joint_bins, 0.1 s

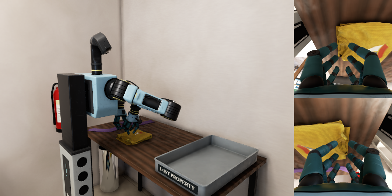R joints 61 42 -89 136 66 -77 -86, 258 -34 92, -8 27 -96, -100 0 8, 24, tips 19 -20 131, 19 20 131, -19 20 131, -19 -20 131. L joints 63 50 -90 139 -112 74 89, 259 67 89, -9 -26 -96, 100 0 -9, 24, tips 19 20 131, 19 -21 131, -19 -20 131, -19 20 131. Torso joints 739. Base. Camera -483 -1104 562, 63 75 -18, 77 -64 0

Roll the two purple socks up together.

128 128 129 128 129 128 127 56 128 128 128 128 128 128 128 128 128 128 128 128 128 128 129 127 129 128 127 55 128 128 128 128 128 128 128 128 128 128 128 128 128 128 128 128
